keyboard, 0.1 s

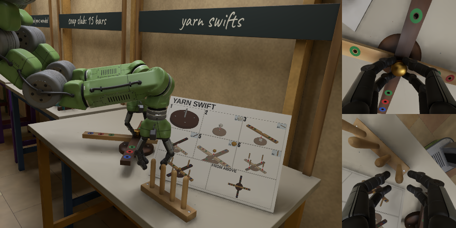R -28 376 751, 0 100 0, -100 0 2, 37, tips 18 -26 146, 18 27 147, -18 26 147, -18 -26 147. L -118 387 1055, 0 100 0, -97 0 -24, 12, tips 19 14 146, 18 -14 146, -18 -13 146, -18 13 146. Base. Camera 470, 2 27 96, 100 -7 0

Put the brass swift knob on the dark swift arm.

L> w1 x12
